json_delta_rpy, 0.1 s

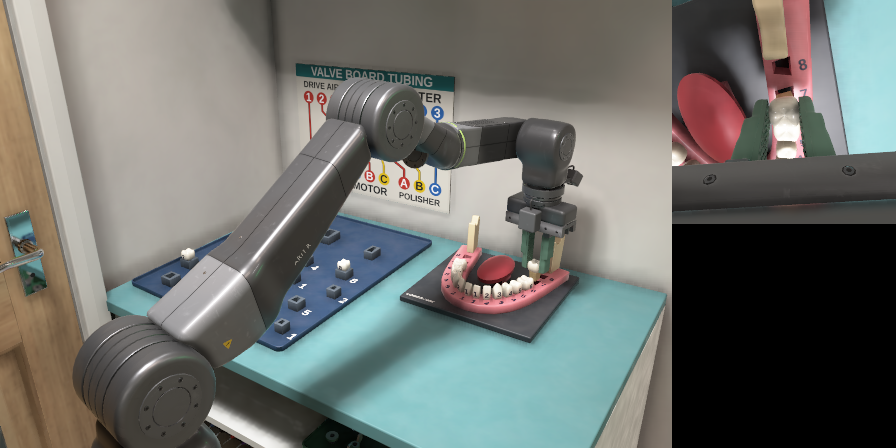R 760 -195 70, -1 0 -100, -21 -98 0, 24. Base. Camera -256 -512 595, 73 55 -40, 59 -81 -4

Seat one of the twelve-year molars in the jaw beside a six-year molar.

{"arm": {"position": {"x": 0.1, "y": -0.1, "z": -4.7}, "grip": 0.00}}
